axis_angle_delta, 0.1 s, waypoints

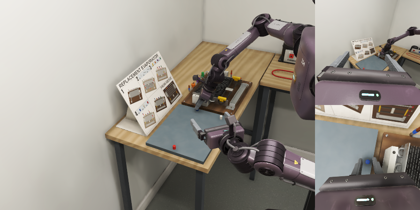R 523 -324 50, 43 -4 -90, -9 -100 0, 31. L 457 274 404, 44 -90 -7, -90 -44 -2, 110. Base. Camera 467 1141 1045, 15 -82 -56, -99 -15 -5

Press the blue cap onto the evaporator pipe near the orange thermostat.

right position: -0.1 0.0 -0.8; rotation: 0.15 -0.53 0.84 0.9
left position: 0.0 0.0 0.0; rotation: 0.13 -0.99 -0.08 0.1
base: 0.0 0.0 0.0
